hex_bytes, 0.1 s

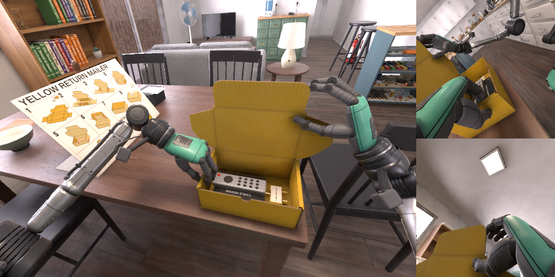R 187 195 357, -75 0 66, 11 -99 13, 51, tips 18 14 124, 20 80 125, 4 79 125, -13 80 122, -28 82 109. L -44 375 324, 24 97 -7, -92 25 29, 3, tips 14 -39 123, 20 -57 125, 5 -57 125, -10 -43 56, -22 -41 51. Base. Head 18 22. Camera 1188, -5 60 80, 100 8 0

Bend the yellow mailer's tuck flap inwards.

81D7FC7FF80780C72A8FD8098517FA8017E78008007F0800800800800800800800800800800800800800FFF800800800800800800800800800800800800800800800800800800800800
